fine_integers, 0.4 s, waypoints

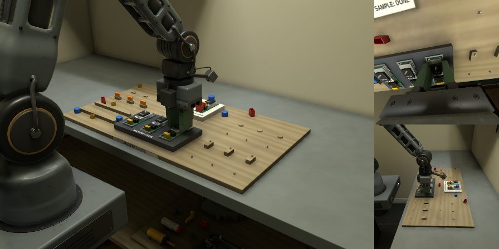R 413 -59 52, 0 0 -100, -5 -100 0, 26. Base. Camera -215 -549 426, 72 54 -43, 59 -81 -2
41313,-5905,5208,-31400,786,7,2605,0,0,0

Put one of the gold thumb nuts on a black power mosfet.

41316,-5832,6659,-31384,707,-58,2580,30,0,-5
